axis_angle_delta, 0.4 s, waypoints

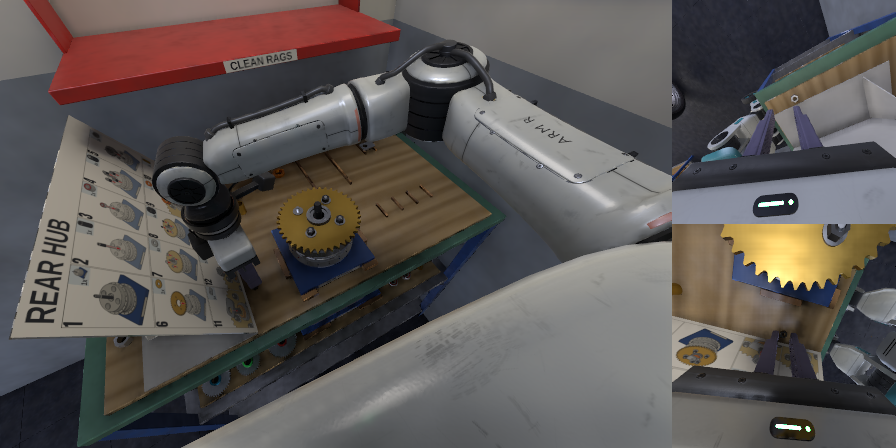R 406 34 60, 0 0 -100, -98 -20 0, 21. L 376 332 224, -3 -10 -99, 97 -25 0, 36. Base. Head -24 52. Camera 139 -30 501, 57 -25 -79, -40 -92 0

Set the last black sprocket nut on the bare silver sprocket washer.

right position: -0.1 0.0 -3.1
base: 0.0 0.0 0.0
head: 0.1 0.0
